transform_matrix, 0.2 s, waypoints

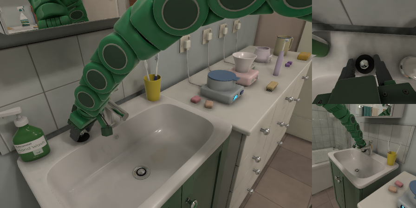R 859 148 867, 55 0 -84, 0 -100 0, 45. Camera 368 473 1273, 44 -74 -51, -87 -49 -4
matrix: 0.838 0.002 0.546 0.859 0.004 -1.000 -0.002 0.148 0.546 0.004 -0.838 0.867; gripper: 0.045

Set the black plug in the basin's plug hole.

matrix: 0.835 0.004 0.550 0.862 0.004 -1.000 0.000 0.149 0.550 0.002 -0.835 0.865
